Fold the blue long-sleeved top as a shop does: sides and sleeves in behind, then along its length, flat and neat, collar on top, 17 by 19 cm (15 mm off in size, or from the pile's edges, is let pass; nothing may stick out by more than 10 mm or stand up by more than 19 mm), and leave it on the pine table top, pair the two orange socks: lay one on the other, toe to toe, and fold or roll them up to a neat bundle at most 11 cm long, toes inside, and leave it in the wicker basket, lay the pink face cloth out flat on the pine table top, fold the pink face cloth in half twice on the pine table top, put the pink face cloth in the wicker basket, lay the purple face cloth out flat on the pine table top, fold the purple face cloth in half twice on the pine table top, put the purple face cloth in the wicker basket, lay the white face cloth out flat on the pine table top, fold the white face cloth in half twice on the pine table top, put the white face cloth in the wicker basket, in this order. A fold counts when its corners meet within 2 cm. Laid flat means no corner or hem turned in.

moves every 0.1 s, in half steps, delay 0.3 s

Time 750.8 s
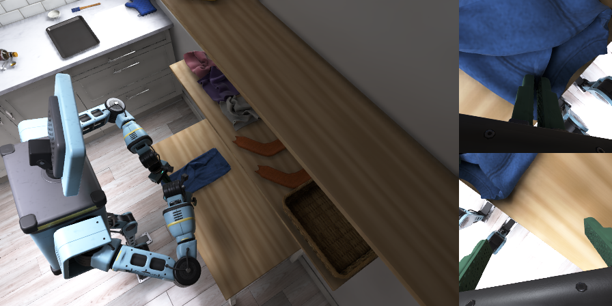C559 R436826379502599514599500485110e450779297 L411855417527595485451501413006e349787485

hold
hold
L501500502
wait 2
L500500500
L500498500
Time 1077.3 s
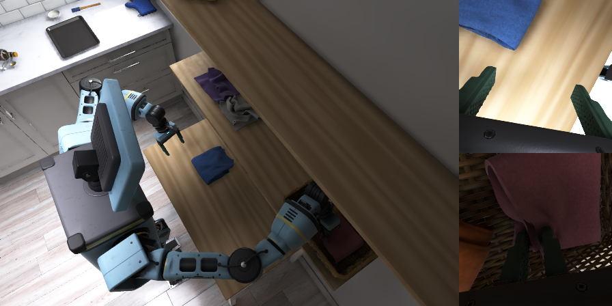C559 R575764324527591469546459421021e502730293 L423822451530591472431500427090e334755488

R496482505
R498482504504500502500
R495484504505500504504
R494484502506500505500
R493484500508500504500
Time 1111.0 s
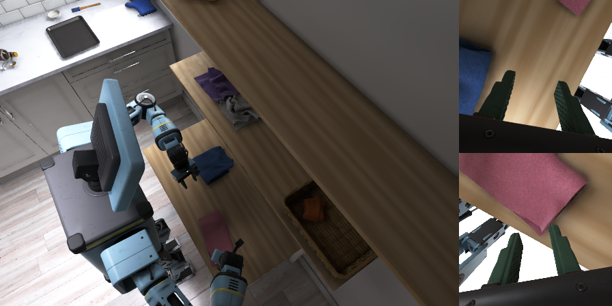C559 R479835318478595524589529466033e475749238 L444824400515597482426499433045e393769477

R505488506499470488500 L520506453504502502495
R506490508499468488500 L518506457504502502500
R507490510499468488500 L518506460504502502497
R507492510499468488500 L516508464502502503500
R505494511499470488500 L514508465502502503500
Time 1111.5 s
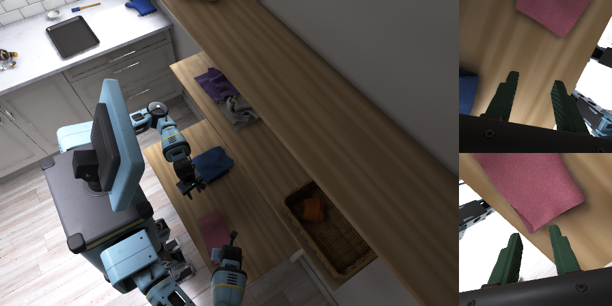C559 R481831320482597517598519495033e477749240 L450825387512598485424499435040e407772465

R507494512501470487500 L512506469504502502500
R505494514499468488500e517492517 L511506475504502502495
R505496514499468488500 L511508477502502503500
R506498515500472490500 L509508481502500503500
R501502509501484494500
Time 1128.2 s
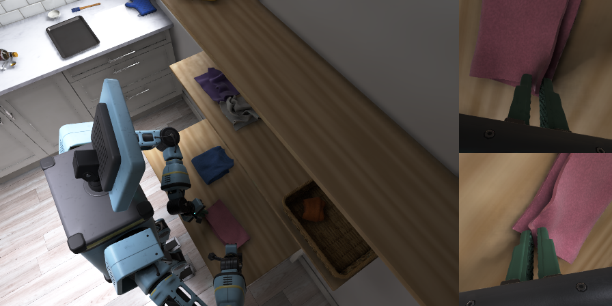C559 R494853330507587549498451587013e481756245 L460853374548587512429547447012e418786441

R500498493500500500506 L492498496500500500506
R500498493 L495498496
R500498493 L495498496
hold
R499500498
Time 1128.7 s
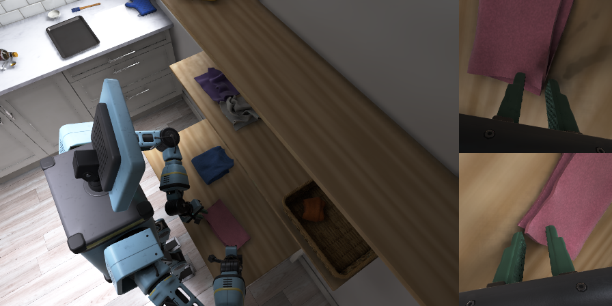C559 R494852328507587549498451587026e480755244 L458853373548587512429547447025e418786440

L500500500
hold
R499498498500500500503 L499498498500500500503
R501484494 L494484499
R500470490 L490470500500500500505
R499464488 L489464498
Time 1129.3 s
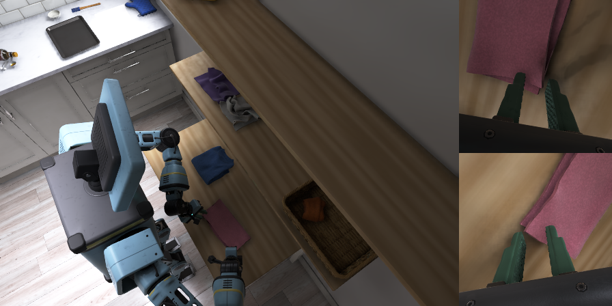C559 R493852328507587549498451587026e480755243 L458853372548587512429547447025e418786440

R497468490 L490466497
R500480493 L494480499
hold
L500500500
hold
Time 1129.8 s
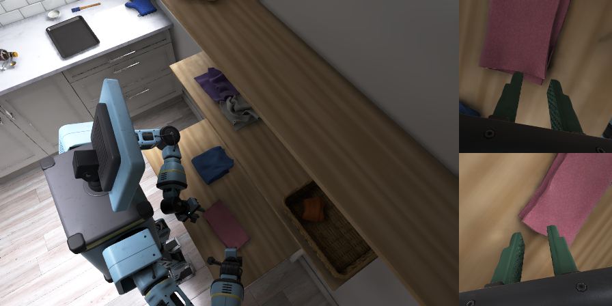C559 R493845325507587549498451587029e475751238 L455845372549587511429547448030e419784441

hold
hold
R486488528492490499504 L484482532488504504500
R473474554480482497506 L468466561478506507500e454466603
R467472566476480498500e560502562 L464462573473506507500e438456615
R464478566476480498500e567500578 L465466568473506510500
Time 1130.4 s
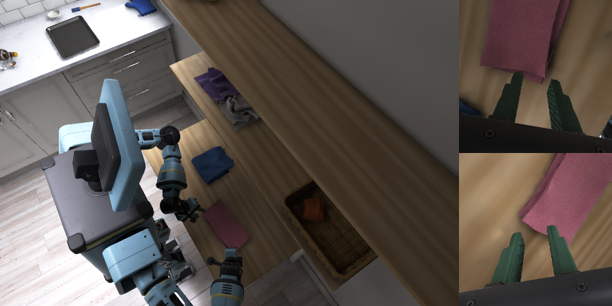C559 R493844325507587548497452588029e474751237 L454844372548587510428546447030e419784441

R466486565476480498500 L469470560473506510500
R466494565478480497503 L473474554476506508500
R461502573478478497500 L473480554481506509500
R459508579478478497500 L473482552486506508500
R458512585478478497500 L477484549486504508500
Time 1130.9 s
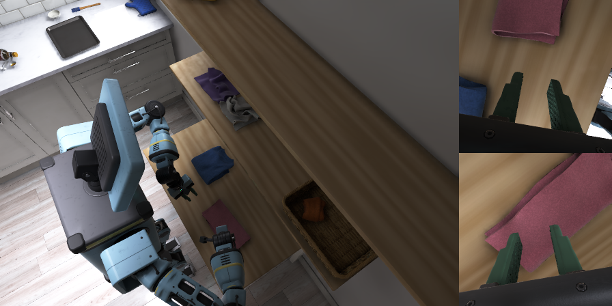C559 R484838343502596529479472594038e490752255 L445835391541590486422526443030e402774469

R456516586479476495503e527510656 L475486548487504509500
R457520583479476495500 L477488546489506508500
R461522575479478495500 L479490540489506508500
R468522561479478495500 L483490535489506508500
R475522548479478495500 L486492528489504508500
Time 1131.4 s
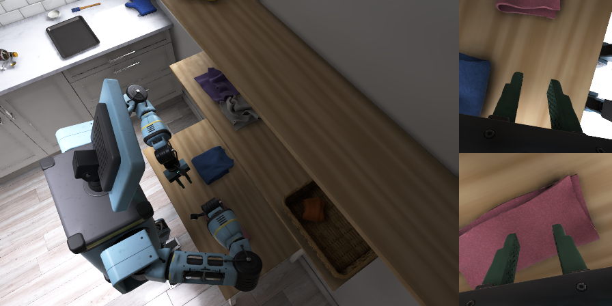C559 R472841366502600509457493590041e502755294 L438830404534590471418513444030e382764484

R484524529485482496500 L488494521492504506500
R490526517492490499500 L491496519495502504500
R494528509497496500500 L492498516497500502500
R496532505 L492498513e488488504
R498534504500500500500 L495498511500502503500
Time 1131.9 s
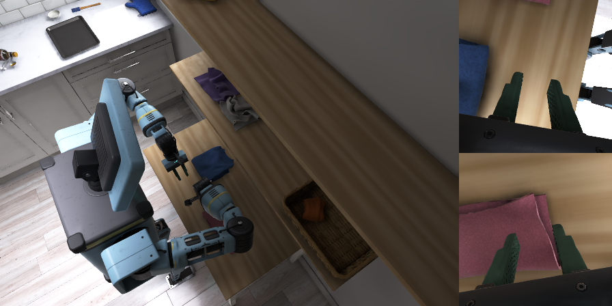C559 R465848379506599491442510581041e498759324 L434827413527588461415503447030e370757489

R498534504 L498500507
R498522501
L500500500
hold
hold
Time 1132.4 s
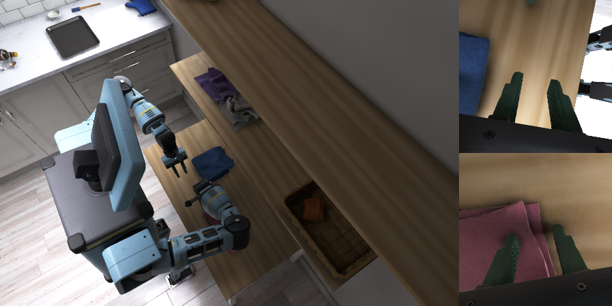C559 R464857381506599490441511580041e496765328 L433827416525588460415500448030e367755490

R502502499500500500497
R502502499500500500492
R502502496
R502502496500500500495
R504502495
R504502495500500500494
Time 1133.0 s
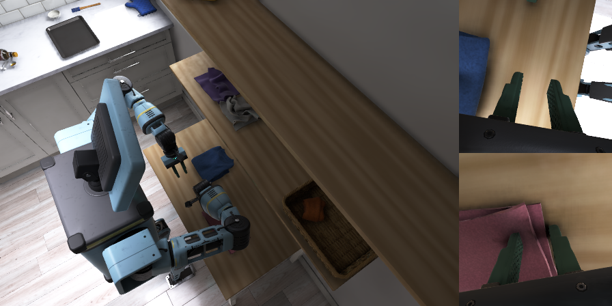C559 R465857380506599490441511580033e496766328 L433827416525588460415500448030e367755490

R504504495
R504504495500500500494
R504504495
R505504494500500500494
R505504494
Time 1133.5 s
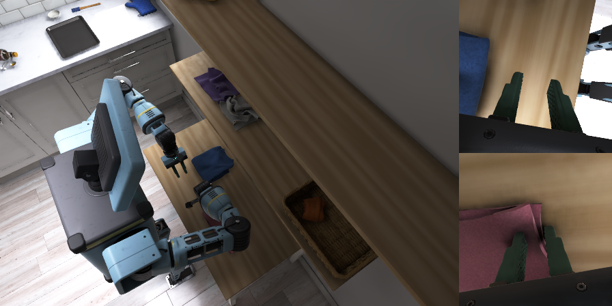C559 R465857379506599490441511580022e496766327 L433827416525588460415500448030e367755490

R504504495500500500497
R505504494
R505506494
hold
R504506495
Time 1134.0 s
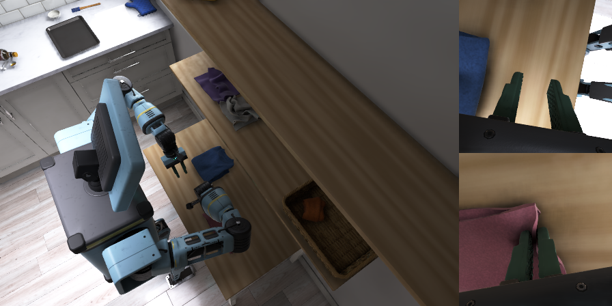C559 R466857378506599491441511580008e497765325 L433827416525588460415500448030e367755490

R504506495
hold
hold
R506480491505500504500
R511458487510500507500e518466460
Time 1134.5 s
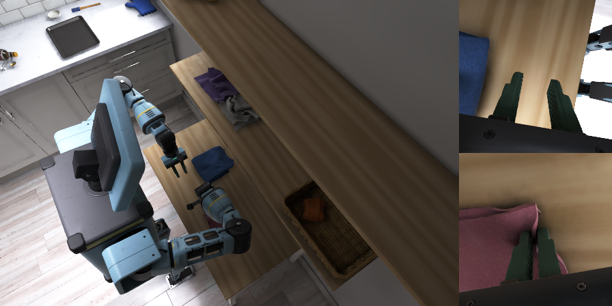C559 R467857378506599491441511580008e497765324 L433827416525588460415500448030e367755490

R514448485511500509495
R516450481510500507500
R520454476510502507500
R523456471511500509500
R524462468511500509500
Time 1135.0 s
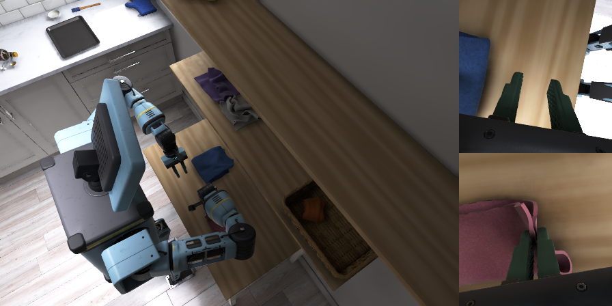C559 R469849375502600497440504580005e500760317 L433827416525588460415501448030e367754490

R527468466511500509500
R528474464511500509500
R529478462511500509500
R532484459511500509500
R531488460510500507500
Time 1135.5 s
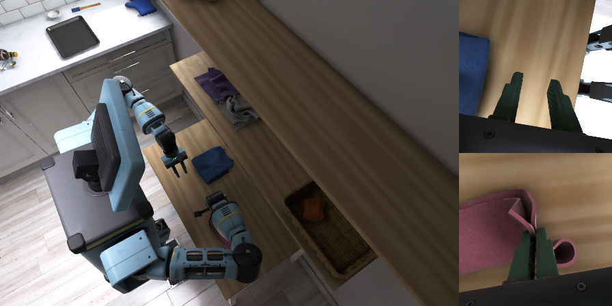C559 R475838367494600507441491580004e503753297 L433827416525588460415501448030e367755490

R518494474506500505500
hold
R500500500
hold
hold
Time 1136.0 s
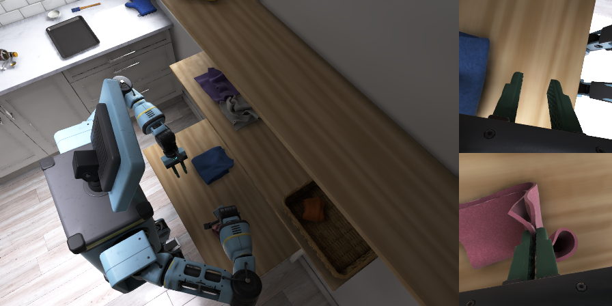C559 R482834357487598517442479579004e500750278 L433827416525588460415501448030e367755490

hold
hold
R514504482505504504500
R526508464508506507500
R528512457509506509500
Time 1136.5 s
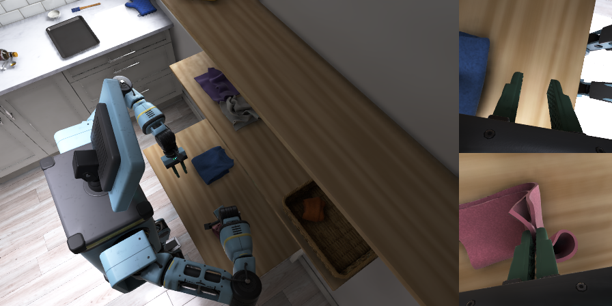C559 R482834357487598516442479579004e500750278 L433827416525588460415500448030e367755490

R526514461509506509500e481498454
R527514466509508509500
R525514470509506509500
R522520469509504509500
R520524470508504507500
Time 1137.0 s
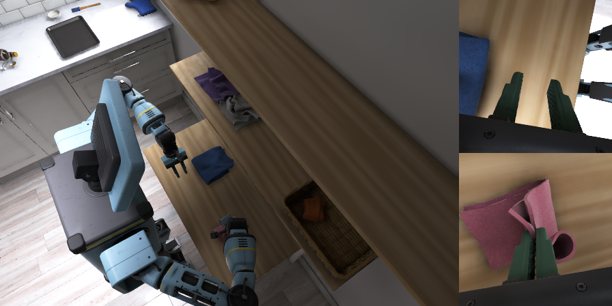C559 R488836349483596523447471580004e496751267 L433827415525588460415501448030e367755490

R518526474508504507500
R518526477508504507500
R516524478509502506500
R515522479509500506500
R513522483508498504500
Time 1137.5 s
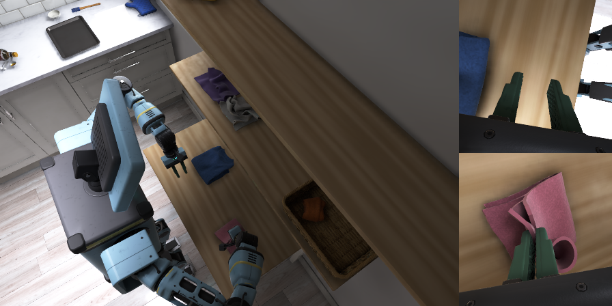C559 R494842340477592531453462579004e492753259 L433827416525588460415500448030e367755490

R509520486507496502500
R506512491
hold
hold
hold
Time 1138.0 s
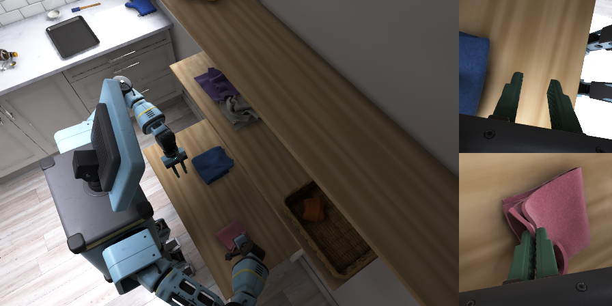C559 R498848335472589537454454576004e490756256 L433827416525588460415500448030e367755490

hold
R500502500506504505500
R502506499511508509500
R503508498514510509500
R502506499514510509500
R502504499511510509500
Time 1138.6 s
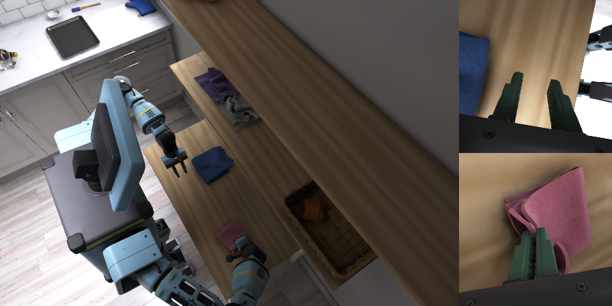C559 R498849335471587539455452575004e489757256 L433827416525588460415500448030e367755490

R500504500510508507500e489516491
R500504500510506507500e478532484
R499504498510506507500e469544478
R500506497509508506500e466550478
R502502499506508505500e470542482
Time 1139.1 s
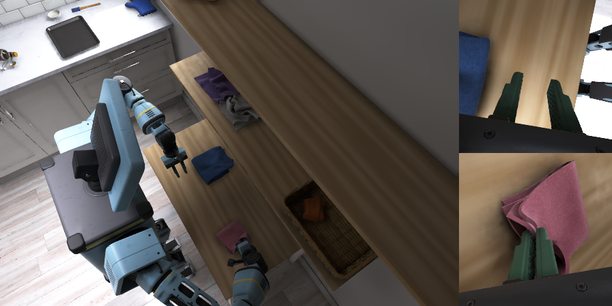C559 R499850335468579552467439572004e487760253 L433827416525588460415501448030e367754489

R502500499
hold
hold
hold
hold
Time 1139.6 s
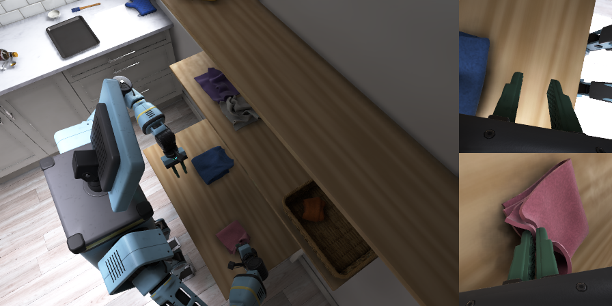C559 R499851334467575558473434570004e479770248 L433827416525588460415501448030e367754490

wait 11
R502500499501500502510
R502502496e493508498
R504502495500500500500e491512494
R501502494500500500507e492508496
R502502496e493506498
R505498496500500500507e493506498
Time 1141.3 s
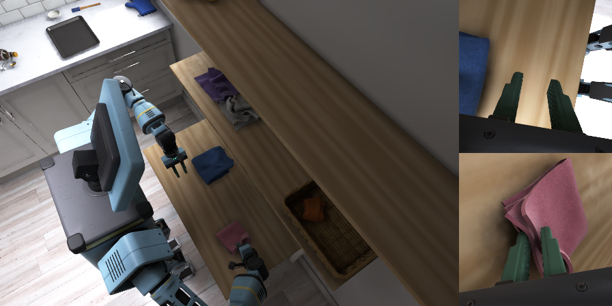C559 R499851334467574558473433570014e479771248 L433827416525588460415501448030e367754489

R501504494e495508496
R502502496e495506496
Re496504498
hold
R500502500500500500500
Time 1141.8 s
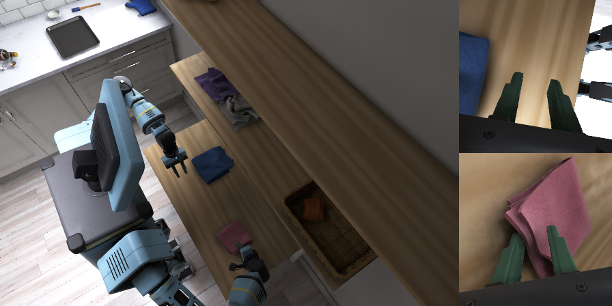C559 R500852332466574558473434570028e477773247 L433827416525588460415500448030e367755490

R500500500
R500498497500502500503
R509486481494506502500
R515472467490508503504
R514468468487512502500
